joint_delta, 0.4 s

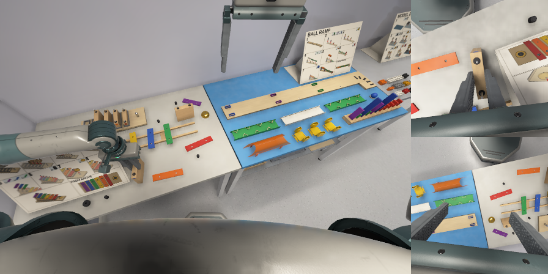R joints 112 31 -89 111 -68 95 -99, 511 -107 1268, 0 0 -100, 0 100 0, 128. L joints 49 64 -84 132 56 -79 77, 378 315 865, 0 0 -100, -13 99 0, 21. Torso joints 829. Base. Head 1 58. Camera 124 3 1539, 52 1 -85, 2 -100 0

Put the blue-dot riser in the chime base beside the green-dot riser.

R499500500500499500500500 L601514538515624440483479 B500500500
